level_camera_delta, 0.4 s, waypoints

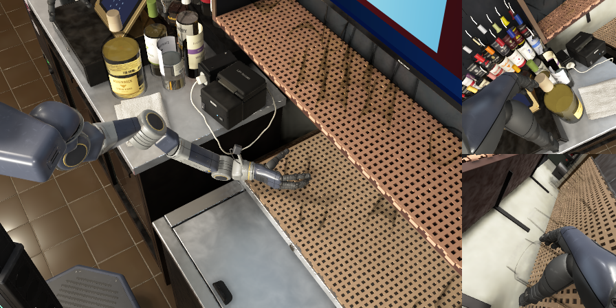R 200 1296 996, 87 0 49, 49 0 -87, 96, tips 15 -12 123, 21 106 124, 4 106 125, -13 106 122, -27 102 103. L -493 933 1307, 12 99 -3, -86 8 -50, 96, tips 15 12 123, 21 -106 124, 4 -106 125, -13 -107 122, -28 -104 102. Camera 2258, -1 78 63, 100 1 0

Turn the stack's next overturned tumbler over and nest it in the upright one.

R500501500501499500493t500510501i500496501m500495500r500495500l500495503 L501500500
